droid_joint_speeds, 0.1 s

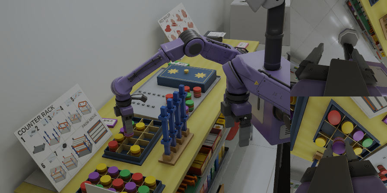R joints 129 -12 -6 68 34 -72 10, 617 -192 117, 0 0 -100, 14 -99 0, 42. L joints 169 71 52 120 7 -145 105, 332 302 347, 0 0 -100, -1 -100 0, 94. Torso joints 739. Base. Camera 739 1169 1035, -14 -86 -49, -97 21 -11

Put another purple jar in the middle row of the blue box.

[-0.15, 0.00, -0.01, -0.02, -0.04, 0.15, -0.06, 0.66, 0.00, 0.00, 0.00, 0.00, 0.00, 0.00, 0.00, 0.00, 0.000, 0.000, 0.000, 0.00]
